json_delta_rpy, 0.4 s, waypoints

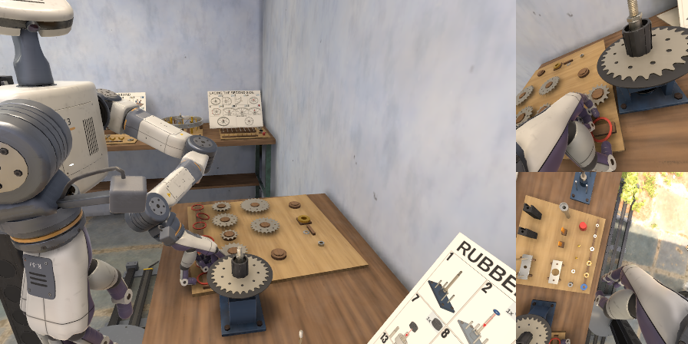R 451 -429 240, 15 68 -72, -12 -71 -69, 30, tips 23 57 117, 21 102 126, 4 103 125, -12 104 121, -28 102 103. L 466 -129 13, 11 -17 -98, -83 -55 1, 29, tips 17 -17 107, 16 -78 108, 6 -44 74, -10 -40 66, -22 -39 59. Base. Camera 640 -706 526, -8 93 -36, 100 9 0

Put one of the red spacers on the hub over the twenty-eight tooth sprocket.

{"right": {"position": {"x": -0.2, "y": 0.0, "z": -0.3}, "thumb": {"thumb_x": 0.0, "thumb_y": -0.1, "thumb_z": 0.0}, "index": {"index_x": 0.1, "index_y": 1.1, "index_z": -0.6}, "middle": {"middle_x": 0.0, "middle_y": -0.2, "middle_z": 0.0}, "ring": {"ring_x": 0.0, "ring_y": 0.2, "ring_z": 0.0}}, "left": {"position": {"x": -0.1, "y": 0.3, "z": -0.6}, "rotation": {"roll": -0.1, "pitch": -0.3, "yaw": -0.1}, "grip": 0.25, "thumb": {"thumb_x": 0.0, "thumb_y": -6.0, "thumb_z": -1.0}, "index": {"index_x": 0.0, "index_y": 5.0, "index_z": 0.0}, "middle": {"middle_x": -0.1, "middle_y": 0.3, "middle_z": 0.7}, "ring": {"ring_x": 0.1, "ring_y": -0.4, "ring_z": 0.2}, "little": {"little_x": 0.3, "little_y": 0.1, "little_z": 0.0}}, "base": {"forward": -0.3, "left": 0.9, "turn_left": 0.0}}
